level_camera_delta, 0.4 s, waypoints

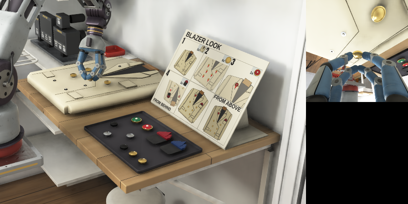R -218 645 1678, -12 89 -43, 96 0 -27, 19, tips 19 -16 146, 18 19 146, -18 7 146, -18 -3 146. Camera 744, 1 40 91, 100 -3 0

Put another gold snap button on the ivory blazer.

R476513542500500500485t500510496i500485495m500486494r500514493
